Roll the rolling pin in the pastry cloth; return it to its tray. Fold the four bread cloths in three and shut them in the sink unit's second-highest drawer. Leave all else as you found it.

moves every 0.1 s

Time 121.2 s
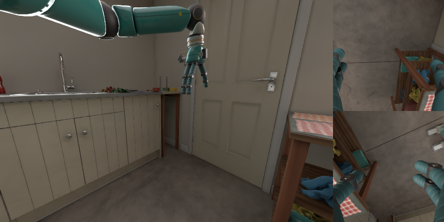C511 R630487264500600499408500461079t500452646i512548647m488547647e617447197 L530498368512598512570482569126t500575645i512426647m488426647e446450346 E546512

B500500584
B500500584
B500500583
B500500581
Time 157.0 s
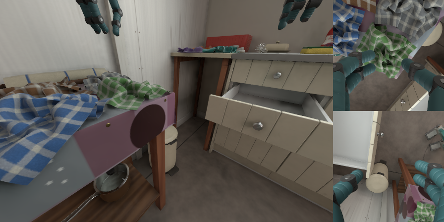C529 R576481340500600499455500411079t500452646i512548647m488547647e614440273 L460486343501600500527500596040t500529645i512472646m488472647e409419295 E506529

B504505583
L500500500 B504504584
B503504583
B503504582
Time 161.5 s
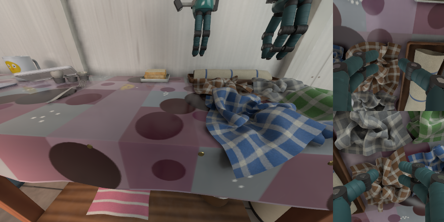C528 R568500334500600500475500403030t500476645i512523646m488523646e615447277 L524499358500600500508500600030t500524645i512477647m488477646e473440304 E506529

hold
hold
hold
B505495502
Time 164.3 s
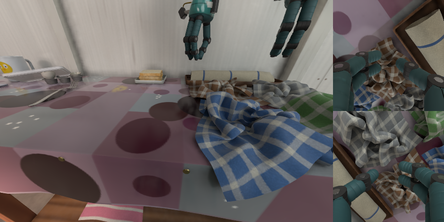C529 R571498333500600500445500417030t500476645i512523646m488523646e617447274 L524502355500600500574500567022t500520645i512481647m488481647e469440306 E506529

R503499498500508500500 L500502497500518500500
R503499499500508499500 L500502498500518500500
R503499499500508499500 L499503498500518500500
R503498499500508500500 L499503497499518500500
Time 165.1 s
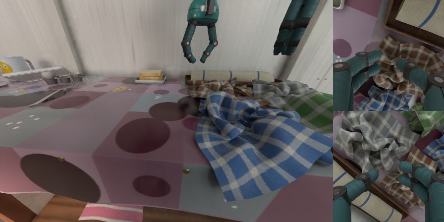C528 R574497332500600500427500431030t500476645i512523646m488523646e618446272 L524505353500600500598500521022t500520645i512481647m488481647e466441307 E506529

R501499501500507500500e500497499 L500505500500517500500
R501498502500507500500 L501505500500518500500
R502498502500508500500 L501504500500518500500
R502499502500508500500 L501505500500518500500
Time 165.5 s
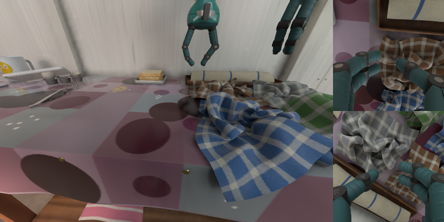C528 R574496332500600500419500442030t500476645i512523646m488523646e618445272 L525507353500600500600500491022t500520645i512481647m488481647e466443307 E506529

R501499502500507500500 L501505500500518500500
R501499502500507500500 L501505500500518500500
R501499502500508500500 L500504500500518500500
R502498502500508500500 L500504500500518500500
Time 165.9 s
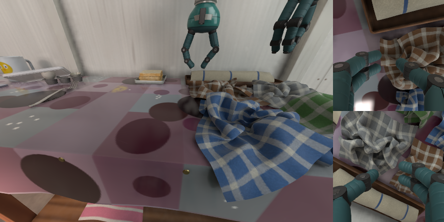C528 R575496333500600500413500452030t500476645i512523646m488523646e618445272 L525509353500600500593500463022t500520645i512481647m488481647e466445308 E506529

R502498501500508500500 L501505500500518500500
R501499501500508500500 L501505500499518500500
R501499502500508500500 L501505501499518500500
R502499502500507500500 L501505501500518500500
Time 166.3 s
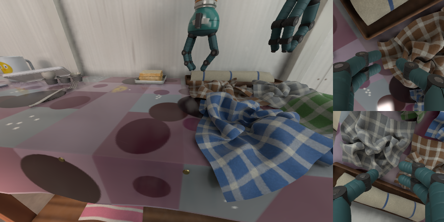C528 R576495334500600499407499462030t500476645i512523646m488523646e618445273 L525512353500600500579500439022t500520645i512481647m488481647e466447308 E506529

R502499502500507499500 L500505500501518500500
R502498502500508499500 L500504499500518500500
R501498502501507500500 L501504500500517500500
R501499501501506500500e500496499 L501504500500513500500e503500500
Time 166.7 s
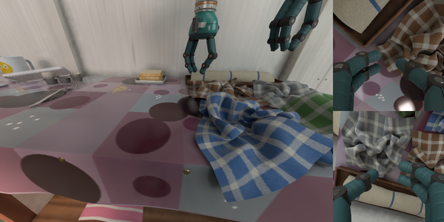C529 R576495335500600500404500473030t500476645i512523646m488523646e617445273 L526514353500600500561500421022t500520645i512481647m488481647e466448308 E506529

R501500500500504500500 L500503500500509500500
hold
L500500500500501500500
hold
hold
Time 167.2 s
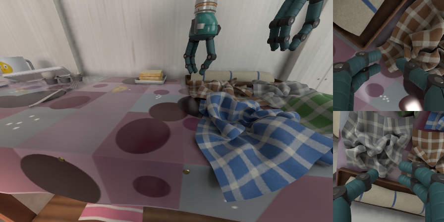C528 R576495335500600500403500475030t500476645i512523646m488523646e617444273 L525514353500600500556500417022t500520645i512481647m488481647e467448308 E506529

L501502500
L501505500
L501509499
L501512498
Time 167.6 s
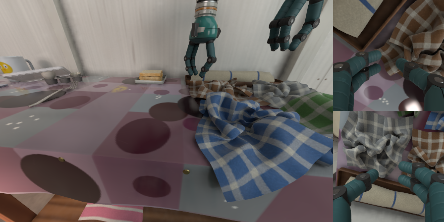C528 R576495335500600500403500475030t500476645i512523646m488523646e617444273 L526516353500600500556500417022t500520645i512481647m488481647e467449308 E506529

L501514498
L501514499
L501513499
L501512499
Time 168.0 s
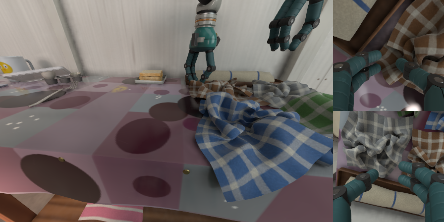C528 R576495335500600500403500475030t500476645i512523646m488523646e617444273 L526523352500600500556500417022t500520645i512481647m488481647e467452309 E506529

L500510499
L500507499
hold
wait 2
L500501500
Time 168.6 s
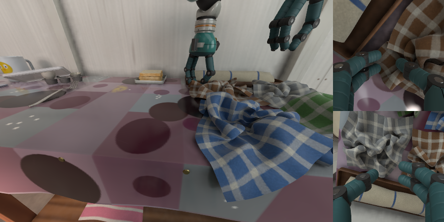C528 R576495335500600500403500475030t500476645i512523646m488523646e617444273 L526525352500600500556500417022t500520645i512481647m488481647e467454309 E506529

L500502500
L500503500
L500503500
L500504500
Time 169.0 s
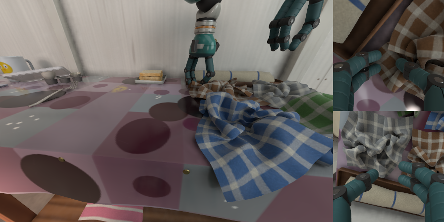C528 R576495335500600500403500475030t500476645i512523646m488523646e617444273 L526526352500600500556500417022t500520645i512481647m488481647e467454309 E506529

L500504500
L500504500
L500504500
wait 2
R500500501
Li500499500
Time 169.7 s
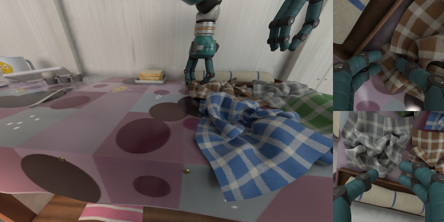C528 R576495335500600500403500475030t500476645i512523646m488523646e617444273 L527527352500600500556500417022t500520645i512481646m488481646e467455309 E506529

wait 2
Lt500495500i500504500m500504500
hold
Li500504500m500504500
Lt500496500i500504500m500504500
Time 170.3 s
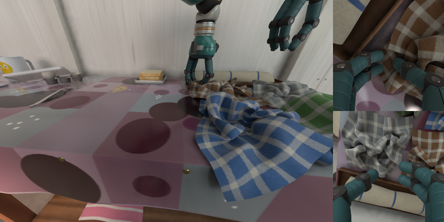C528 R576495335500600500403500475030t500476645i512523646m488523646e617444273 L527527352500600500556500417013t500515645i512485646m488485646e467455309 E506529

L500504499t500496500i500504500m500504500
Lt500496500i500504500m500504500
Lt500496501i500504501m500504501
Lt500496501i500504501m500504501
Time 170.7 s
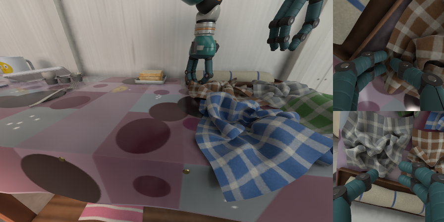C528 R576495335500600500403500475030t500476645i512523646m488523646e617444273 L527527352500600500556500417003t500510645i512490646m488489646e467455309 E506529

Lt500496500i500504500m500504500
Lt500495500i500505500m500505500
Lt500495500i500505500m500505500
Lt500496500i500504500m500504500
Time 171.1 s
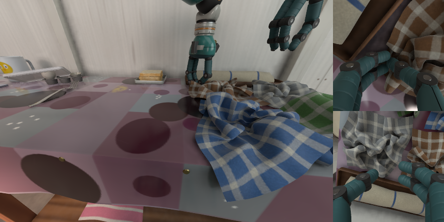C528 R576495335500600500403500475030t500476645i512523646m488523646e617444273 L527527352500600500556500417000t500506646i512495647m488493647e467455309 E506529

Lt500499500i500505500m500505500
L499504500t500493497i500505498m500506498
Lt500480489i500514492m500516492
Lt500469480i500522487m500524486
Lt500468477i500523486m500527484
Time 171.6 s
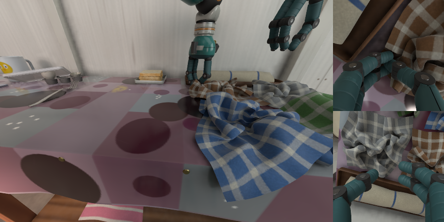C528 R576495335500600500403500475030t500476645i512523646m488523646e617444273 L526527352500600500556500417000t500500644i512499645m488499645e467455309 E506529

Lm500521487
L500502499t500475481
L501502500t500481485m500514492
L500502500i500515491
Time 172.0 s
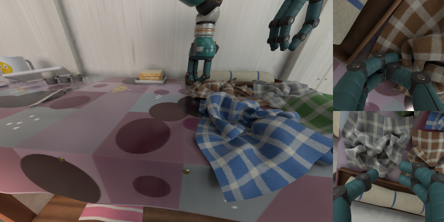C528 R576494335500600500403500475030t500476645i512523646m488523646e617444273 L527528352500600500556500417000t500491639i512506642m488507641e468456309 E506529

L500503500t500482486i500516490m500514492
L500503500t500484488
L500504500
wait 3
Lt500484488
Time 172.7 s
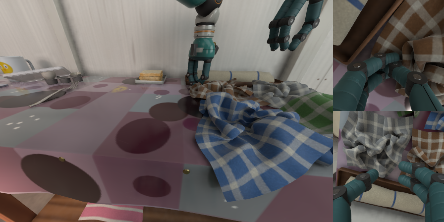C528 R576495335500600500403500475030t500476645i512523646m488523646e617444273 L526528352500600500557500417000t500489639i512507641m488508641e467456309 E506529

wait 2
L500502500t500484487
L499499500
L497494500t500484487
L496490500
L496488500
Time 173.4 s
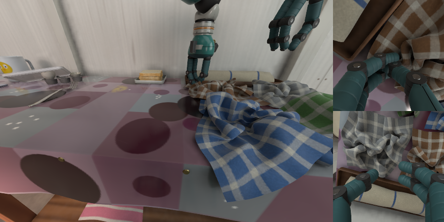C529 R576495335500600500403500475030t500476645i512523646m488523646e617444273 L525526352500600500556500417000t500489638i512507641m488508641e466454309 E506529

L495489500
L493490501
L492492502
L491493501
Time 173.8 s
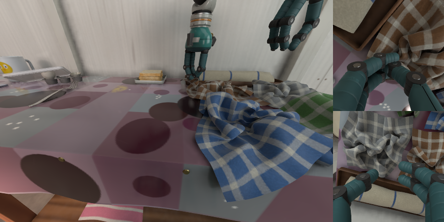C528 R576495335500600500403500475030t500476645i512523646m488523646e617444273 L523522352500600500556500417000t500489638i512507641m488508641e463451310 E506529

L490493501
L492495501
L495497501
L498498500m500514491
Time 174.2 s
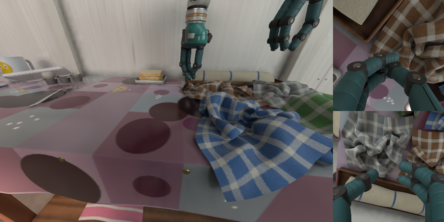C528 R576495335500600500403500475030t500476645i512523646m488523646e617444273 L519519353500600500556500417000t500488639i512507641m488508641e459449311 E506529

Lt500517507i500489505m500488506
hold
hold
hold
Li500491504
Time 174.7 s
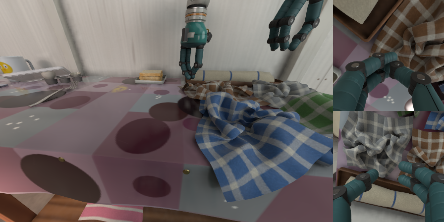C528 R576495335500600500403500475030t500476645i512523646m488523646e617444273 L519519353500600500556500417000t500493639i512505643m488506642e459449311 E506529

hold
Lt500513505
Li500490504m500489504
Lm500489505
Lt500513505m500488505
L500499500t500519506i500484505m500483506
L500497499t500527506i500477505m500474506
L500494498t500527505i500471505m500475505
L499492498t500529506i500471506m500469506
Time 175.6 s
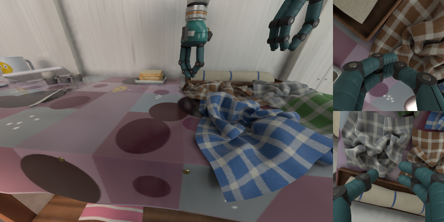C528 R576495335500600500403500475030t500476645i512523646m488523646e617444273 L519518352500600500556500417000t500498637i512504640m488504640e459448310 E506529

L499491498t500530507i500470508m500469508
L500492498i500475507
L500492498
L500492498t500503501i500497500m500497500
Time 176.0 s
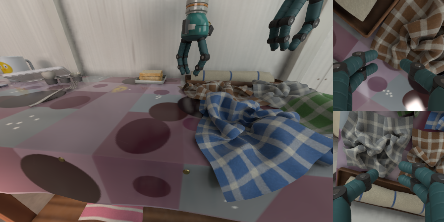C528 R576495335500600500403500475030t500476645i512523646m488523646e617444273 L519514352500600500556500417033t500526644i512476648m488476648e458446310 E506529

L500494498t500500501
L500496499i500501499m500501499
hold
Lt500499500
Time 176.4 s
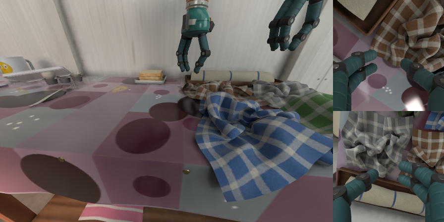C528 R576495335500600500403500475030t500476645i512523646m488523646e617444273 L519512351500600500556500417035t500527645i512475647m488475647e457445310 E506529

hold
hold
L500501500500497500500
L500502500500493500500t500499501m500501500
L500503501500488500500i500501500
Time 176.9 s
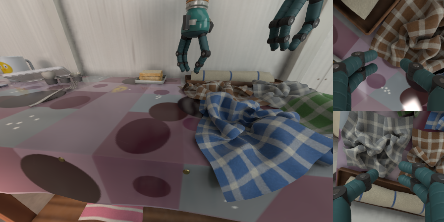C528 R576495335500600500403500475030t500476645i512523646m488523646e617444273 L519512351500600500560500420034t500526645i512475647m488475647e457445310 E506529

L501503502500484500500
L501504503500483500500
L501504503500483500500
L501504503500482500500
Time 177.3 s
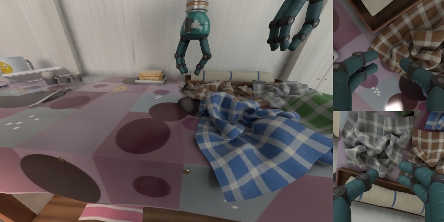C528 R576495335500600500403500475030t500476645i512523646m488523646e617444273 L519514352500600500578500438032t500525646i512476647m488476647e459446310 E506529

L501503503500482500500
L500504503500483500500
L500504503500483500500
L501504503500482500500
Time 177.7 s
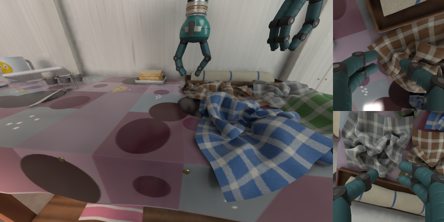C528 R576495335500600500403500475030t500476645i512523646m488523646e617444273 L519515353500600500591500458032t500525646i512476647m488476647e460447310 E506529

L501503502500482500500
L501504502500483500500
L500504503500483500500
L500504503500483500500
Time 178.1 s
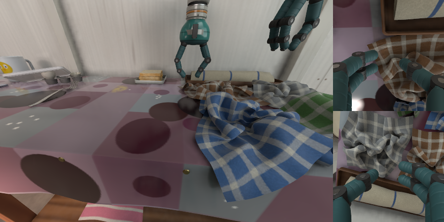C528 R576495335500600500403500475030t500476645i512523646m488523646e617444273 L520517355500600499599500487032t500525646i512476647m488476647e462448310 E506529

L501504502501484500500
L501503501501487500500
L500501501500491500500e502498499
L500500501
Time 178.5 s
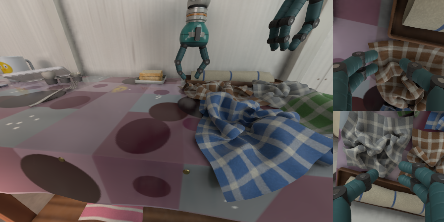C528 R576495335500600500403500475030t500476645i512523646m488523646e617444273 L520518355500600500600500507032t500525646i512476647m488476647e463448309 E506529

L500500501500499500500
hold
hold
L500502500
L500505500
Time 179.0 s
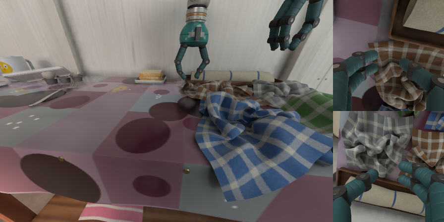C528 R576494335500600500403500475030t500476645i512523646m488523646e617444273 L520519356500600500600500508032t500525646i512476647m488476647e463448309 E506529

L501508500
L501509500
L500510500
L500510500
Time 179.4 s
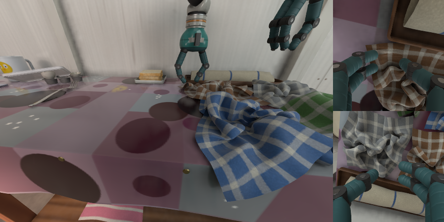C528 R576494335500600500403500475030t500476645i512523646m488523646e617444273 L520522356500600500600500508032t500525646i512476647m488476647e463450310 E506529

L501508500
L501506500
hold
hold
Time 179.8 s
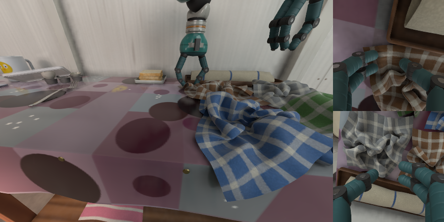C528 R576494335500600500403500475030t500476645i512523646m488523646e617444273 L520525356500600500600500508032t500525646i512476647m488476647e464452310 E506529

hold
L500501500
L500502500
L500503500
L500504500
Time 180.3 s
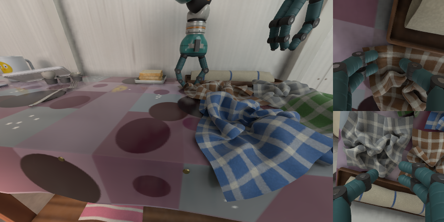C528 R576494335500600500403500475030t500476645i512523646m488523646e617444273 L520526356500600500600500508032t500525646i512476647m488476647e464452310 E506529

L500504500
L500503500
L500504500
L500504500500500499500
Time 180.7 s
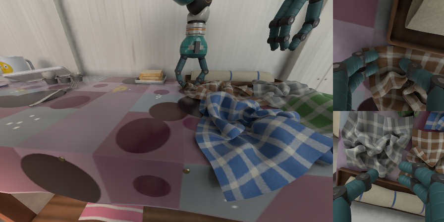C528 R576494335500600500403500475030t500476645i512523646m488523646e617444273 L520526356500600500600500508032t500525646i512476647m488476647e464453310 E506529

Li500499500
hold
Li500499500m500499500
hold
Li500499500
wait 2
Lt500495500i500504501m500504501
hold
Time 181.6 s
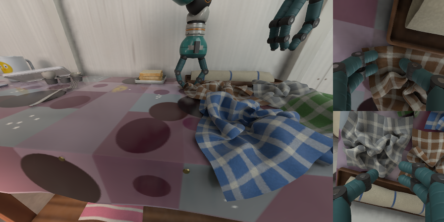C528 R576494335500600500403500475030t500476645i512523646m488523646e617444273 L520527356500600500600500508031t500524646i512476646m488476646e464453310 E506529

Lt500495500
L500504500t500495500i500505500m500505500
Lt500495500i500505500m500505500
Lt500494500i500505500m500505500
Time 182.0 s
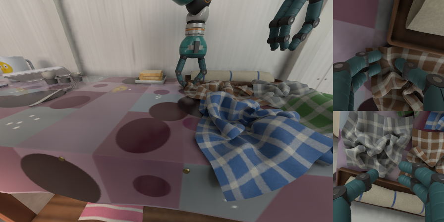C528 R576494335500600500403500475030t500476645i512523646m488523646e617444273 L520527356500600500600500508019t500518646i512482646m488482646e464453310 E506529

Lt500494500i500505500m500504500
Lt500494499i500505500m500504500
Lt500495500m500504501
Lt500495500i500504501
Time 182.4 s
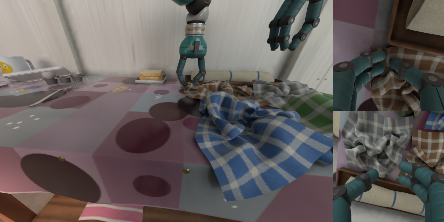C528 R576494335500600500403500475030t500476645i512523646m488523646e617444273 L520527356500600500600500508007t500511645i512488646m488487646e463453310 E506529

Lt500495500i500504501m500504501
Lt500494499i500504500m500504500
Lt500494500i500505500m500505500
Lt500494500i500506500m500505500
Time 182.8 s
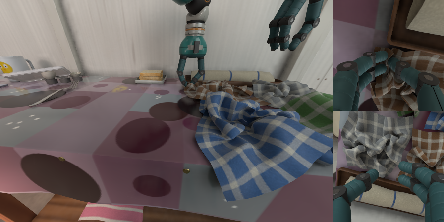C528 R576494335500600500403500475030t500476645i512523646m488523646e617444273 L520526356500600500600500508000t500508646i512491647m488490647e463452310 E506529

Lt500499499m500505500
Lm500506500
L501504500i500501499m500506500
Lm500506499
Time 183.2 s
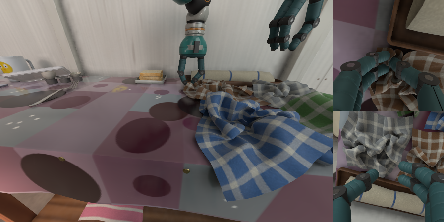C528 R576494335500600500403500475030t500476645i512523646m488523646e617444273 L520526356500600500600500508000t500509646i512494647m488495647e464452310 E506529

Lt500492497i500506498m500505498
Lt500479490i500516493m500514493
L500503499t500469480i500524487m500522487
Lt500466476i500526484m500525484
L500504499
Lt500467477
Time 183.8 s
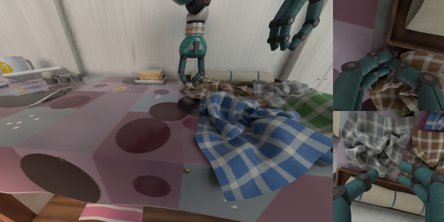C528 R576494335500600500403500475030t500476645i512523646m488523646e617444273 L520526356501600500600499508000t500507645i512496646m488496646e463452310 E506529

Li500525485
hold
hold
L500504500
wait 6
R499501501500501500500t500499500i500501500m500501500 L498503499
R497502502500502500500 L495501499500501501500
R494504503500503500500 L491498499500502501500
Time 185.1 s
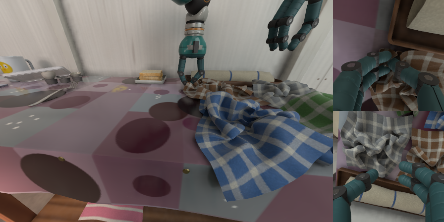C528 R576495335500600500403500476031t500476645i512524646m488523646e617444273 L520526356500600500600500507000t500507645i512496646m488496646e462452310 E506529

R493505503500504500500 L488495500499503500500
R492505503500505500500 L487493500499503500500
R491505503500505500500 L486493500500503500500
R490505504500505500500 L484495500500503500500
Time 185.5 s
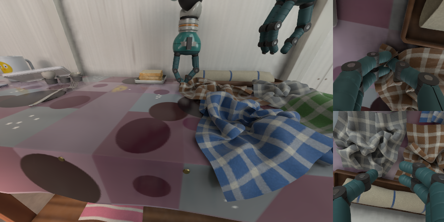C528 R572497337500600500401500483031t500475645i512524646m488523646e615445276 L514524355500600500600500503000t500507645i512496646m488496646e456449311 E506529

R488506505500506500500 L481497501500503500500
R487507506500506500500 L479499501500503500500
R487507506500506500500 L478500502500503501500
R487507506500507500500 L477500502499503501500
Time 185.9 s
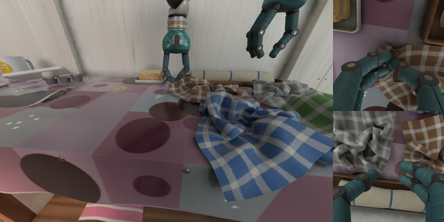C528 R567499339500600500400500492031t500475645i512524646m488523646e612446279 L505523356500600500600500498000t500507645i512496646m488496646e448447312 E506529

R487507505501507500500 L477500501499503500500
R486507505501507500500e492499508 L477501501500503500500
R486506506500506500500 L477501501500503500500
R486505506500506500500 L477500501500503500500
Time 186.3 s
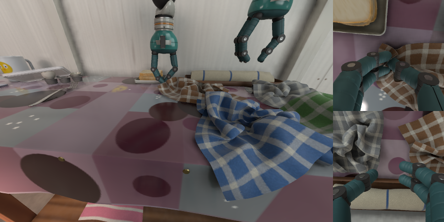C528 R561502341500600500400500502031t500475645i512524646m488523646e608447283 L495523356500600500600500494000t500507645i512497646m488496646e439446312 E506529

R487506505500506500500 L478500502500503500500
R490505504500505500500 L483500502
R494504503500503500500 L489500501500501500500
R497502502 L495500500
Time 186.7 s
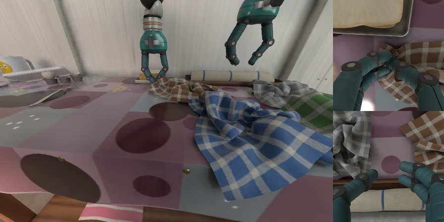C529 R556504343500600500400500510031t500475645i512524646m488523646e604448286 L487523357500600500600500490000t500507645i512497646m488496646e432445311 E506529

hold
R500500500
hold
R499500500 L500500500
R494501501 L497500500
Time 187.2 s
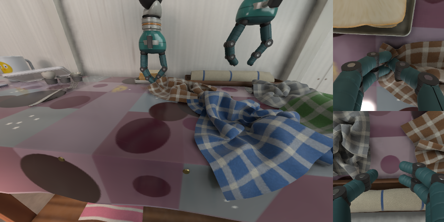C528 R556505343500600500400500510031t500475645i512524646m488523646e604448286 L487523357500600500600500490000t500507645i512497646m488496646e432445311 E506529

R488501502 L494500499
R479502504 L489500499
R473503505500501500500 L485500499
R469503506 L484500498
